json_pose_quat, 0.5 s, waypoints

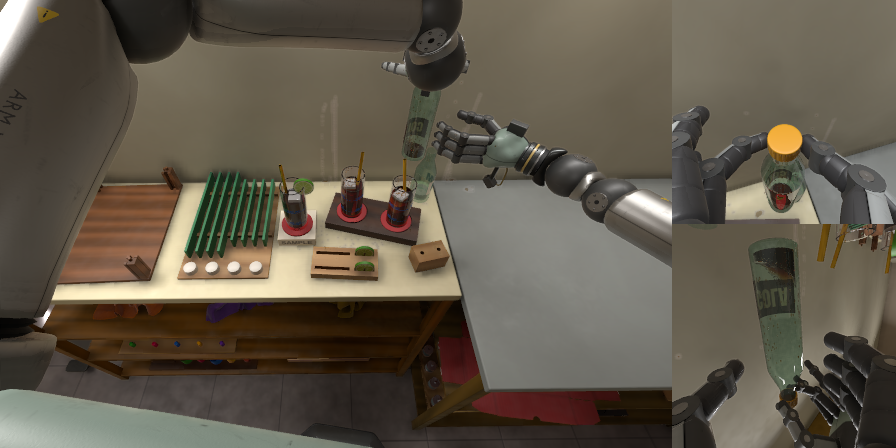R 738 -155 311, 54 84 -1, -84 54 1, 78, tips 0 -49 145, 23 46 147, 0 47 147, -23 47 147. L 777 -90 424, 89 -14 -43, -17 -99 -4, 25, tips 0 23 144, 23 -78 145, 0 -20 145, -23 -89 140. Base. Head 8 52. Camera 132 8 723, 61 9 -79, 14 -99 0
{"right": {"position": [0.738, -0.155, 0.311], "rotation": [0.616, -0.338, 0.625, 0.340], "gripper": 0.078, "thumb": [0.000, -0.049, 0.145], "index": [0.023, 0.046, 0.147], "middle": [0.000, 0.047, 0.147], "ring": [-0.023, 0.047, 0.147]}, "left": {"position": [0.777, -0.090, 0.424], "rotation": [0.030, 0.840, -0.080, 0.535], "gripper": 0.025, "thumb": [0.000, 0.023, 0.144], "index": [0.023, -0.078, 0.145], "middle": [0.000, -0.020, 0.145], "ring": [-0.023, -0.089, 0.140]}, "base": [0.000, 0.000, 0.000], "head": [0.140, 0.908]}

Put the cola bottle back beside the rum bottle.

{"right": {"position": [0.737, -0.155, 0.312], "gripper": 0.079, "index": [0.023, 0.047, 0.147]}, "left": {"position": [0.789, -0.080, 0.404], "rotation": [0.026, 0.839, -0.078, 0.538], "gripper": 0.010, "thumb": [0.000, -0.005, 0.131], "index": [0.023, -0.077, 0.145], "middle": [0.000, 0.020, 0.123], "ring": [-0.023, -0.090, 0.140]}, "head": [0.143, 0.907]}
